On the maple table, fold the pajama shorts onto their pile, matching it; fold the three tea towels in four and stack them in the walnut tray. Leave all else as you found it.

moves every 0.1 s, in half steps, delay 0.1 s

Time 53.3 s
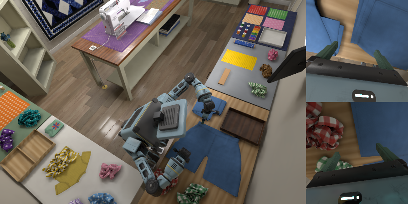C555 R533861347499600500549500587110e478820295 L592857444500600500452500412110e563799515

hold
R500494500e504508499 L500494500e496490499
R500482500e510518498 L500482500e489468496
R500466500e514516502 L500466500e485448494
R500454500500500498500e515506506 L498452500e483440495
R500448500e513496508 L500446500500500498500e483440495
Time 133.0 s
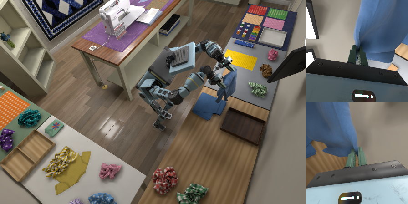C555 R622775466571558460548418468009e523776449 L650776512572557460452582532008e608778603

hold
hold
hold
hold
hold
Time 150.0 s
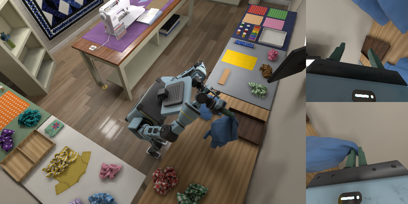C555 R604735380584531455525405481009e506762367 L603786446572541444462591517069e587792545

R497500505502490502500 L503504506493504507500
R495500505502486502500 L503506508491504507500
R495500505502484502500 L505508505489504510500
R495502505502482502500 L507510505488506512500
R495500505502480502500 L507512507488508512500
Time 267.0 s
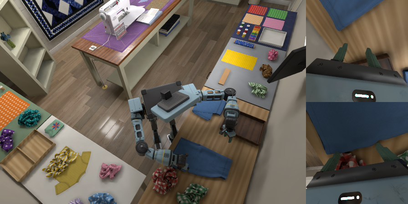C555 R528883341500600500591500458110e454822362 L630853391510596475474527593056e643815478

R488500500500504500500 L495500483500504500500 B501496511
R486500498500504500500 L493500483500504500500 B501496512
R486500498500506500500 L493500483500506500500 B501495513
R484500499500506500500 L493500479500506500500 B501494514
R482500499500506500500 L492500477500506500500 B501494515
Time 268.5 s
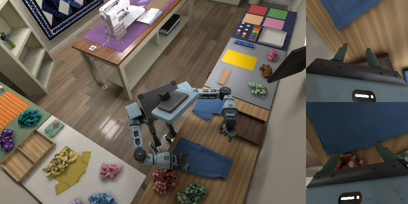C555 R529883341500600500591500458110e451821347 L630853391510596475473526593056e633814481

R473500498500510500500 L489500467498508500500 B502491523
R473500498500510500500 L488500465500510500500 B502491523
R471500498500508500500 L488500465500510500500 B503491524
R471500498500508500500 L488500465500510500500 B503491524
R473500498500510500500e477492496 L490500463500510500500 B502490525
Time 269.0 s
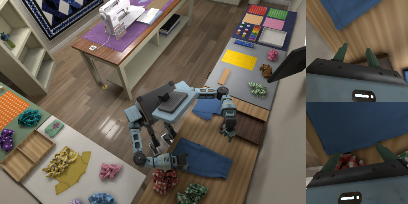C555 R529883341500600500591500458110e451821339 L631853392510596475473527593056e628814482

R473500498502510500500 L488498463500510500500 B502490525
R471498498502510500500 L486498464500508500500 B502490525
R471500497500510500500 L488500463500508500500 B502490525
R471500498500510500500 L490502463500510500500e497494466 B502490525
R469500499500510500500 L488500463500510500500e497494466 B503490525
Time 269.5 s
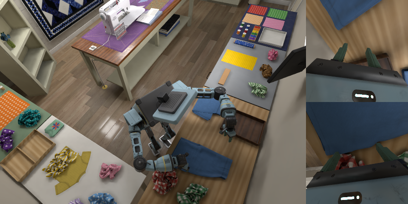C555 R529883342500600500591500458110e452820333 L631853392510596475473526592056e623814482

R471500498500510500500 L488498463500510500500e496496464 B503490525
R471500498500510502500 L488500461500510500500e495498470 B502490525
R471500498500510502500 L488500463498510500500 B502490525
R471500498500510500500 L486500464498510500500 B502490525
R471502498500510500500 L488502463500510500500 B503491525
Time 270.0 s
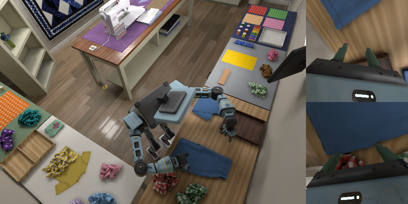C555 R529883342500600500591500458110e454820323 L631853393510596475473527592056e615813482

R471500497500508500500 L490500463500510498500 B503491524
R473500498500508500500 L490502465500510500500 B502490524
R473500498500510500500 L488500465500508500500 B502490524
R471500498500510500500 L486498466500508500500 B502491524
R473500498500508500500 L488500465500508500500 B502491523
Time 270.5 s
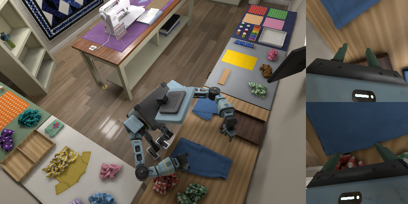C555 R530883342500600500591500459110e456820317 L631853393510596475473527592056e611813481

R476500500500508500500 L491502467500510500500 B502491523
R475500498500508500500 L489500467500510500500 B502491522
R475500498500508500500 L489500469500508500500 B502492521
R475500498500508500500 L491500469500508500500 B502492521
R478500500500508502500 L491500471500508500500e496492474 B502492520
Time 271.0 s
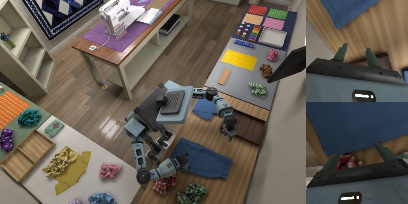C555 R530883342501600500591499459110e460820310 L631853393510596475472527592056e604813480

R477500498500508502500 L491500471500508500500 B502492520
R477500498500508500500 L491498471500506498500 B502492519
R479498497500508500500 L492498473500506498500 B502493518
R482500499500506500500 L492500475500506500500 B501494517
R482500499500506500500 L495502479500506500500 B501494516
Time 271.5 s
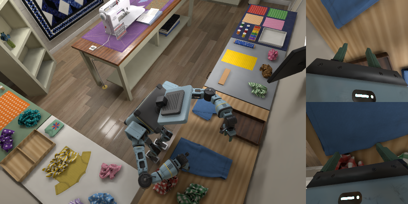C555 R530883342500600500591500459110e463820304 L631853393510596475472527592056e599812479

R482500501500506500500 L493500479500506500500 B501494515
R484500499500506500500 L493500479500506500500 B502494514
R486502498500506500500 L493500479500506500500 B501494514
R486500498500504500500 L497500482500504500500 B501495513
R486500500500504500500 L495500483500504500500 B501496512
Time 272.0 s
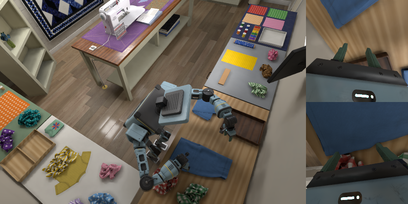C555 R530883342500600500591500459110e465820301 L631853394510596475472526592056e596812478

R488500500500504500500 L494500485500504500500 B501496510
R490500500500504500500 L496502486500504500500 B501496509
R491500497 L496500486500504500500 B501496508
R492500499500502500500 L496498488 B501497508
R492500499 L499500492500502500500 B500498507
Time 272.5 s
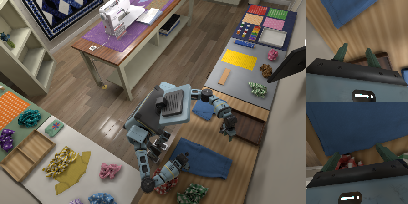C555 R531883342500600500592500460110e467820298 L631853394510596476472526592056e593812476

R494500501500502500500 L499500494 B500498505
R496500501 L499500494498502500500 B500498504
R498500498500502500500
L500500498 B500499502
hold
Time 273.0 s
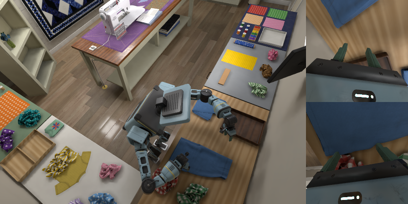C555 R530883342500600500592500460110e468820297 L631853394510596475472527592056e592813477

hold
hold
hold
R502500500 L494502499500498502500
R506500499500500500495 L486506498502496502503
R512498498500502500500 L475510496503492504500
